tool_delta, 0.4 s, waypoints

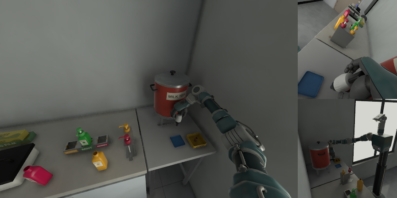R 209 528 513, -1 100 0, -100 -1 -7, 50, tips 15 14 124, 24 79 126, 6 79 126, -10 40 66, -21 39 60. Base. Camera 723, 0 59 81, 100 0 0

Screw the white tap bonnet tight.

R501500499501500470484t500505500i500490500m500489500r500500500l500500500 B500500500
